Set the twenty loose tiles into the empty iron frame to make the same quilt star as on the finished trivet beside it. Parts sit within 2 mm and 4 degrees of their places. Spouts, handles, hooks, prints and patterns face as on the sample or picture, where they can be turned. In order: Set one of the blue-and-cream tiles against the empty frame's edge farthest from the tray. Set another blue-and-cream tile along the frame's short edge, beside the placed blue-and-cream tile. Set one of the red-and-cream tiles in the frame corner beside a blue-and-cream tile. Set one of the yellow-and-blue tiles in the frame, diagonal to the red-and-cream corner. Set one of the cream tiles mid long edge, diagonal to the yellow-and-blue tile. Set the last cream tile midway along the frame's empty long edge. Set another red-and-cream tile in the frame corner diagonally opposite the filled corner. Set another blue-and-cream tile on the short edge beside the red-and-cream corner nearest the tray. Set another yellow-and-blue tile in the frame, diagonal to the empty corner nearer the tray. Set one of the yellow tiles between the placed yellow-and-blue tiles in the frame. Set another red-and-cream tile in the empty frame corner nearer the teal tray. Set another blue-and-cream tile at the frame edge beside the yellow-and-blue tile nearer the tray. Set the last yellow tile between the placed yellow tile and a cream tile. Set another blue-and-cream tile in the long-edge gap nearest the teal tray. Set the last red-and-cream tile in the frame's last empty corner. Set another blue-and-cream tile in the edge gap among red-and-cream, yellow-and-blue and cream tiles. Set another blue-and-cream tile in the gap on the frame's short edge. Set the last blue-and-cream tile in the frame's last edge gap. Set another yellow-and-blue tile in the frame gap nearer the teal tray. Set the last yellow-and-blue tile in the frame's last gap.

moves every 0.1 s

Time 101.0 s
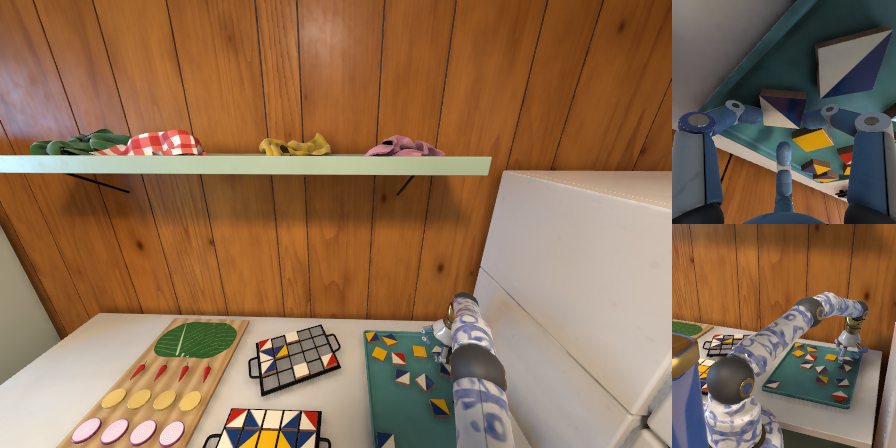C521 R591692417485597519406492467043t500466636i525516632m478512631e568612333

R497487500t500506498
R494482500500501499500t500509494i493493497m504498499
R486480500499502499500e485482500
R477481500499503500500e480479500
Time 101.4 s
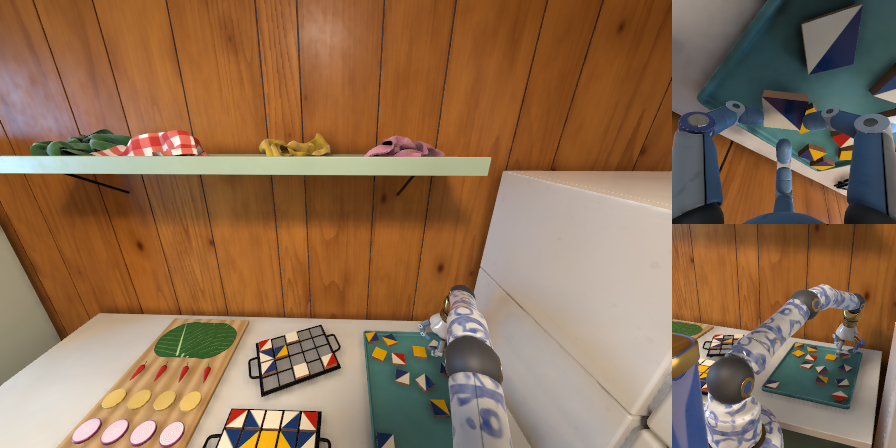C521 R586685417486597519405492469039t500468634i524518633m483510629e565606333

R466486501500504500500t500507496i494490496e475475498
R457490501500504500500e471477498
R451494501499505500500t500506497i495489496m499500500
R450498501499506500500t500505498i496489497m499501501
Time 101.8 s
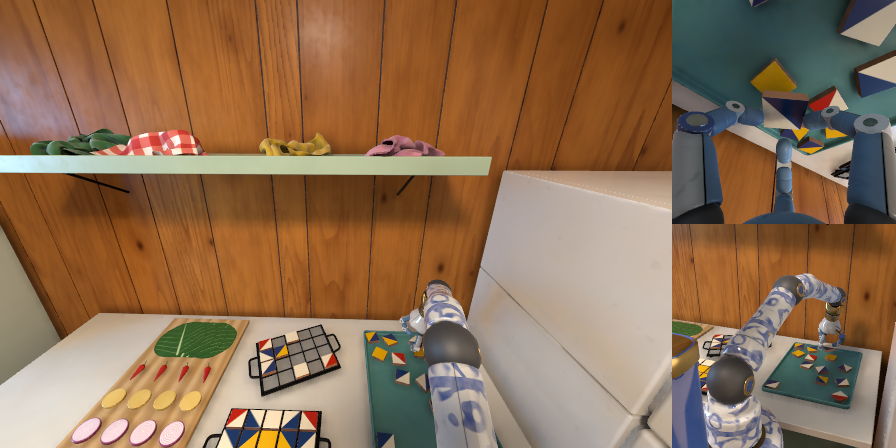C521 R567681418487597520403492476039t500467634i524517633m483510629e552596332

R449500501499506500500i496490497
R449500502499505501500
R449499502499505501500t500506497
R449499501500505500500
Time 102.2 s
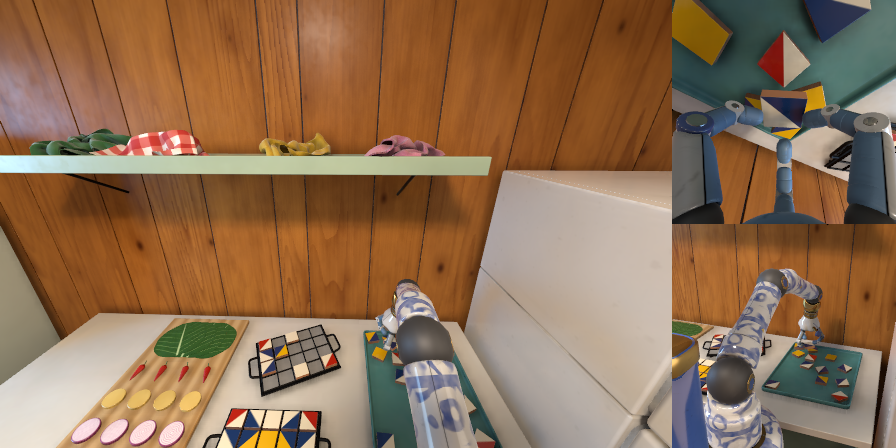C521 R545681418488597520402492484040t500467634i525516634m483510630e539592331

R449500501500505500500
R450500501499506500500e468501497
R449499501499506500500i496492496m499500500e468504498
R449499501500505501500i496492497e471505497
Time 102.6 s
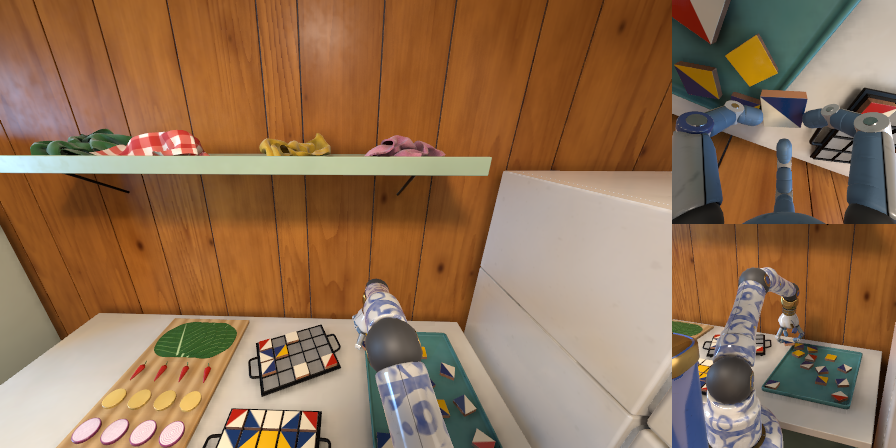C521 R523680419491597521401492493040t500467634i526516634m482510630e526592329

R450501501500505501500e473508498
R450501501499506500500i495492496
R451502501499505500500i494491496
R454503501500505500500m501500500
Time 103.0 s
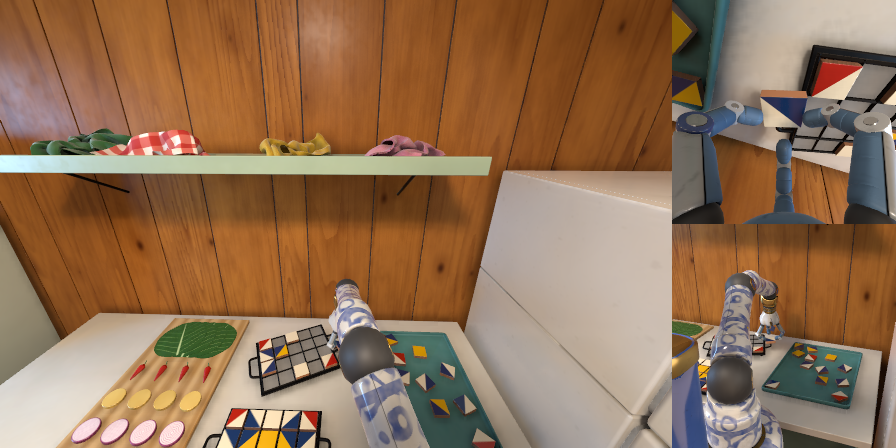C521 R501681419492598521400492501041t500467634i526516634m482510630e514596328

R462504501500504501500
R469505501500503501500
R479505501500502500500
R487503500
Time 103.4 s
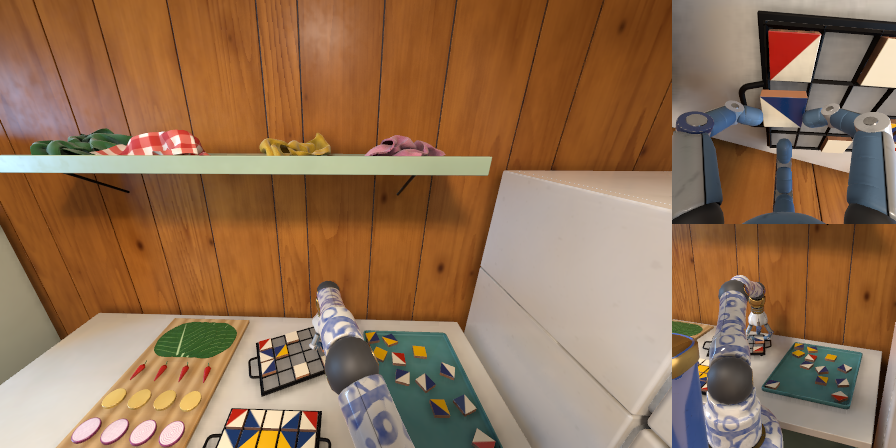C521 R489684419493598521401492506040t500467634i526516634m483510630e508602328

R494502500500501501500
hold
R500500500
Ri495492496m499500500
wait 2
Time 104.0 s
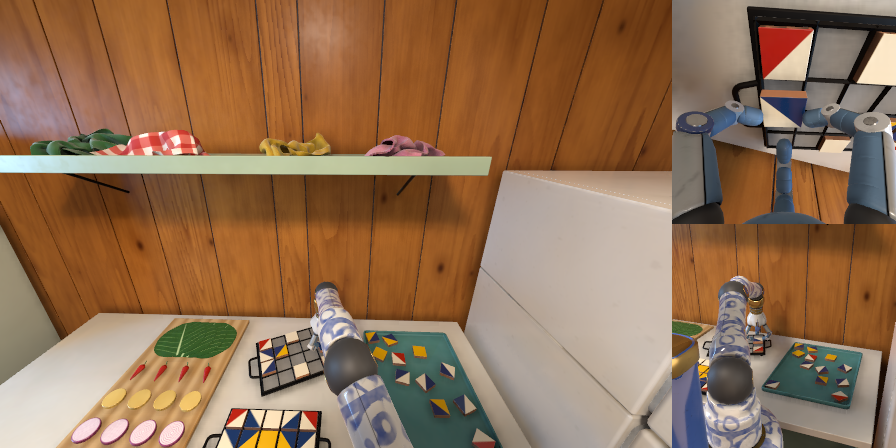C521 R488684419492597521401491507040t500467634i526516634m482510630e508603329

R500504500501501500500
R501508501502501500500
R501510501
R501510500501501501500
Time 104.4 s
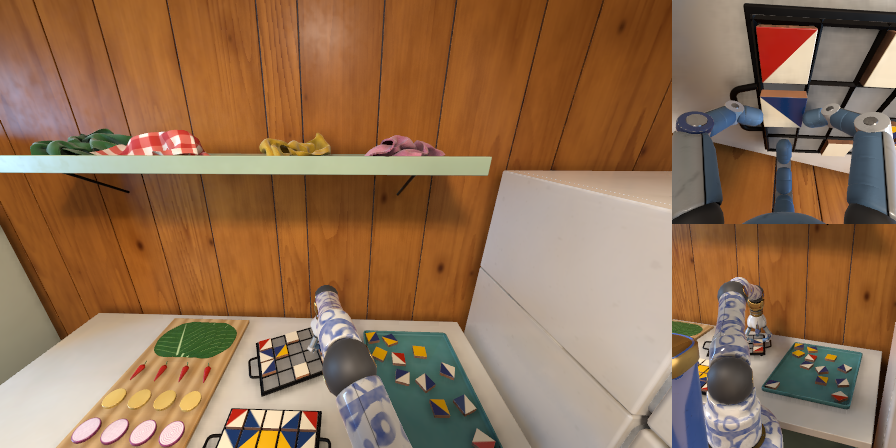C521 R488687420493597523401491507041t500467634i526516634m482510630e507604328

R500508500
R500504500
R501502500
hold
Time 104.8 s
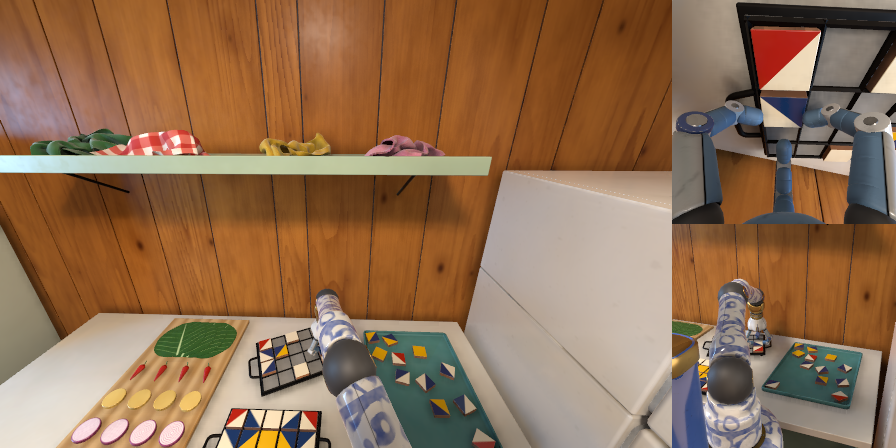C521 R488689420492597524401490508041t500467634i526516634m482510630e507604329

R500500500
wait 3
Rt500503499i497495498
R500498499t500501500i499500500
R500497499t500499500i501501500m499501500
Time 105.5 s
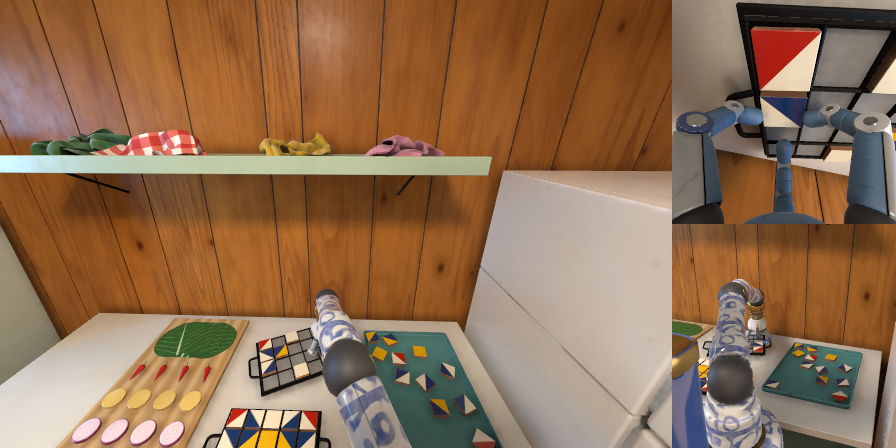C521 R488689420492597524401490508041t500466634i526516634m482510630e507604328

R500497500t500498502i502501500m498501500
R500496500t500497504i503501500m497502500
R501495500t500494507i507503506m488507509
R503491500t500495506m488507509
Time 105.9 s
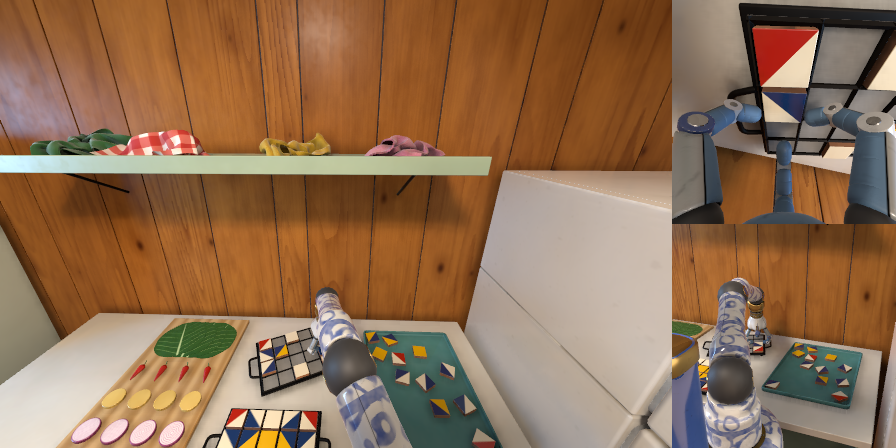C521 R488688420492597524401490508049t500463639i529518635m477513632e507603328

R506488501t500498502m490506507
R515487503501500500500t500501499i501500501
R525488505502500500500
R537490507502501501500
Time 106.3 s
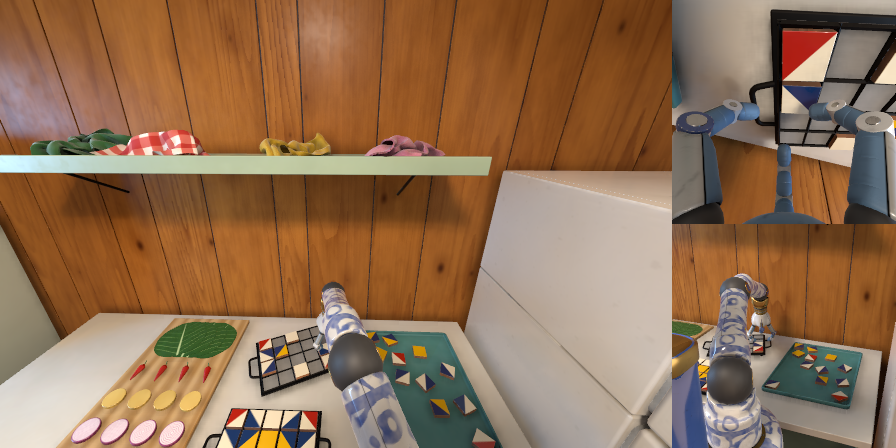C521 R494682421492596525401490508060t500462640i534520640m468519639e510599328

R546493509503501501500t500501499e519490503
R552496510503501501500
R554498510503501501500
R554500511504501501500
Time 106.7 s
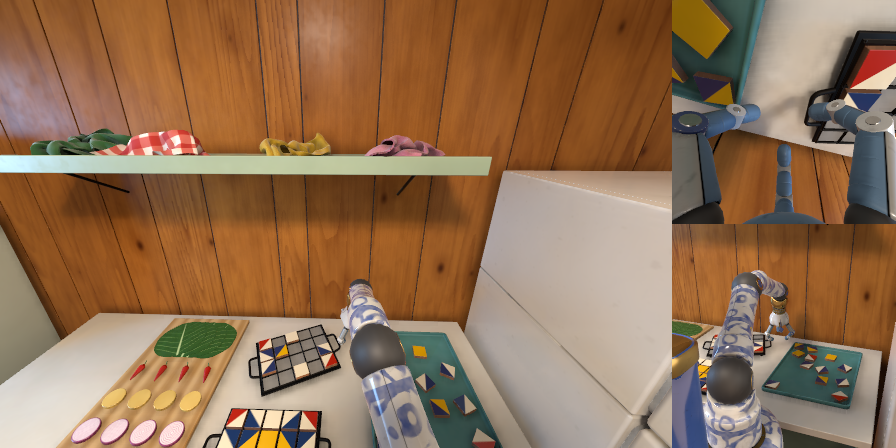C521 R516681426490595529401487509060t500463639i534519640m468519639e521596330

R553501511504500500500t500499500
R552503510503500500500
R549506509503501501500
R542508508503501501500
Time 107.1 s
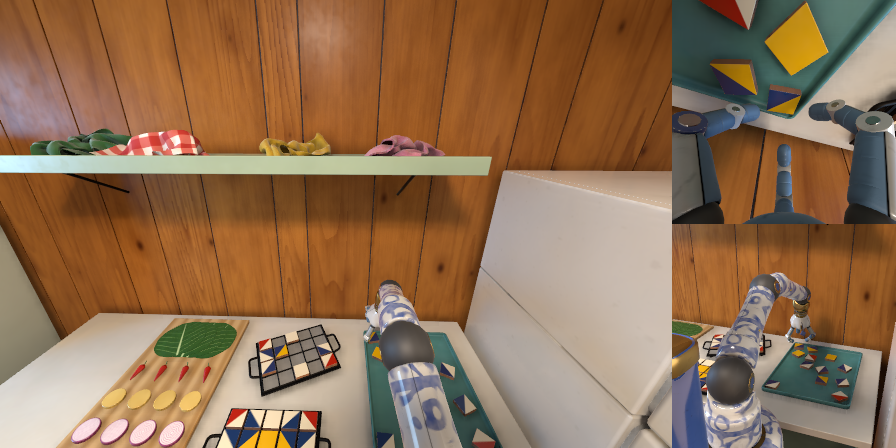C521 R539682431490594534401486509060t500462639i534519640m468519639e534597333

R533509506
R522508505502500500500
R514507503
R507504501
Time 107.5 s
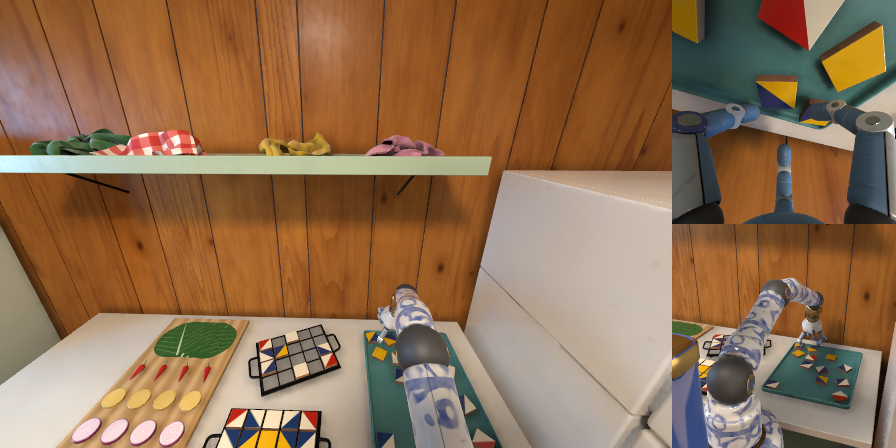C521 R550686433489593536401485509060t500462639i534519640m468519639e541601335

hold
R500501500
hold
hold
hold
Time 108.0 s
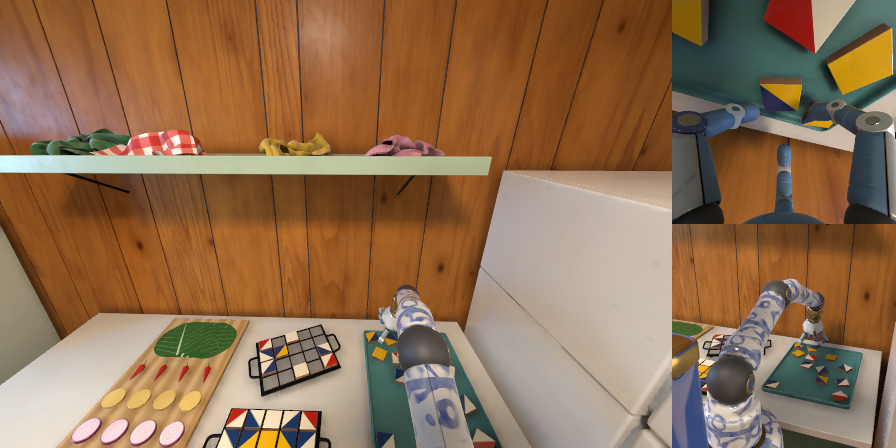C521 R550686433489593536401485509060t500462639i534519640m468519639e542601335

R501503500
R502506501501500499500
R502508501
R501509501e497506502
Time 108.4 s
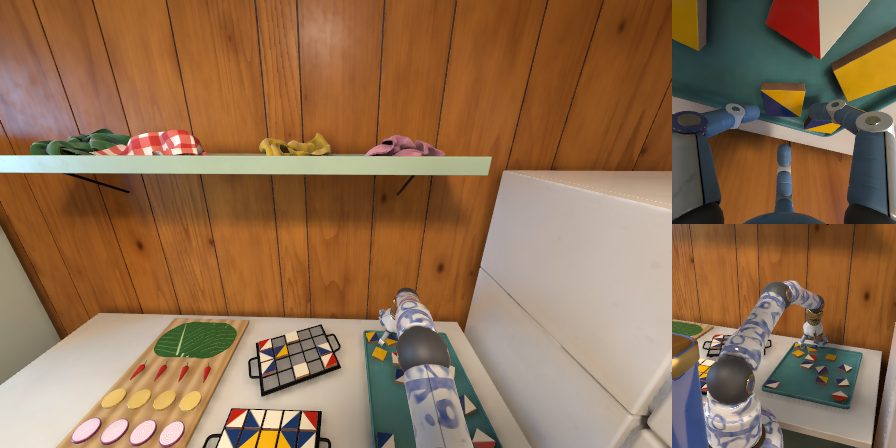C521 R551689433490592537401486508060t500462639i534519640m468519639e542602335

R501507501
R499504500
hold
R500500500
hold
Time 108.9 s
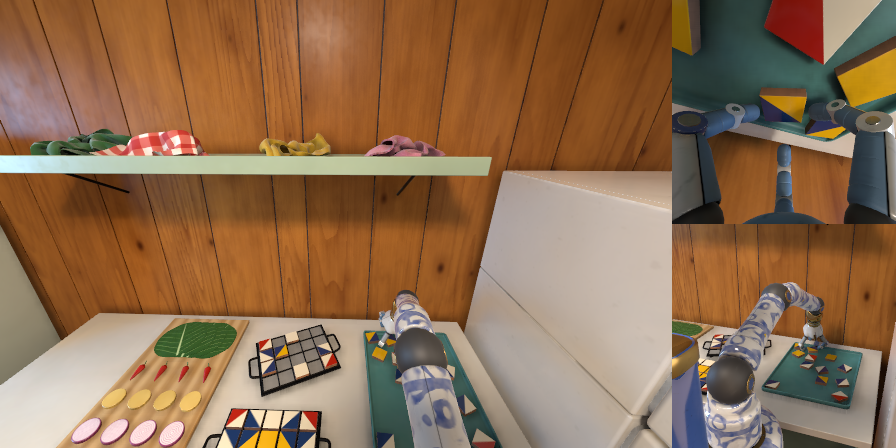C521 R551691434490592537401486508060t500462639i534519640m468519639e541604336

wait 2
R500501500t500504496i495497494m504498494
Rt500506494
R500501499i495497494m504498494
Ri496498498m504497498
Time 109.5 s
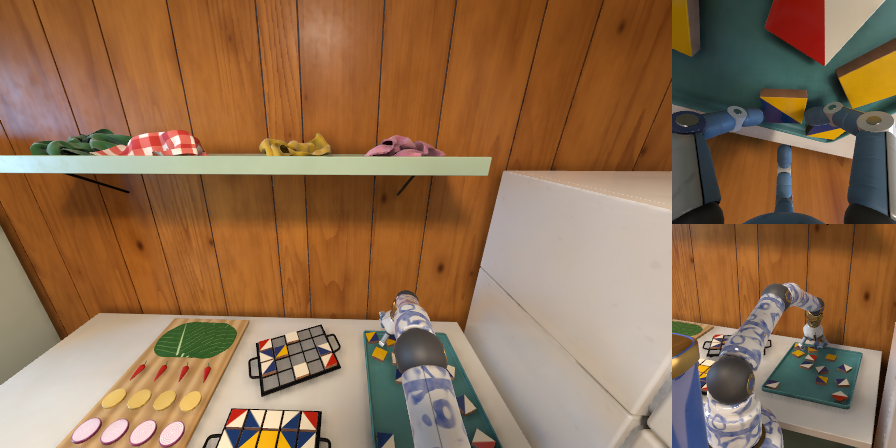C521 R551692433490592537401486508049t500467634i528516634m472517633e541604336

R500500500i496498499
Rt500501499
Rt500501501i499499499
Rt500502502i497497498m503498498
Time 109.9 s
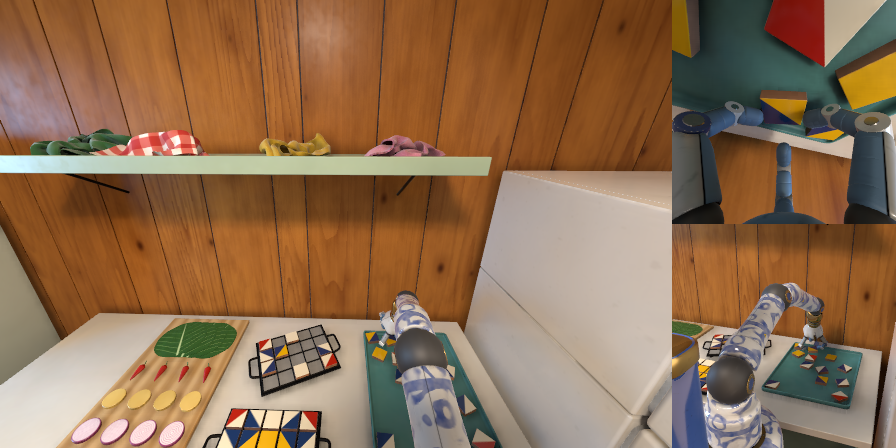C521 R551692433490592537401486508046t500466634i526516633m475514633e541604336

R500496500t500504501i494495496m506497497
R500492500t500505499i493494496m506497496
R498488500t500506498i492493497m506497498
R494484499500499500500t500509494
